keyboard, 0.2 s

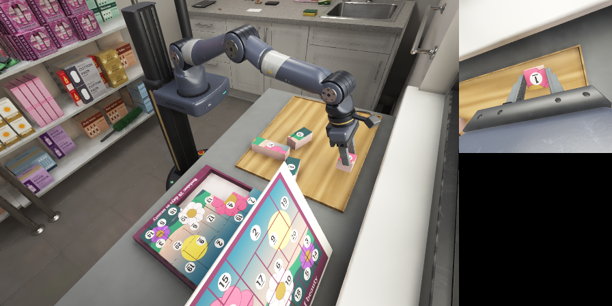R 305 550 519, 28 94 -20, -58 0 -82, 42. Base. Camera 653, -7 69 72, 99 10 0

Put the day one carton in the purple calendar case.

> a42 r9 s6 e8 x10
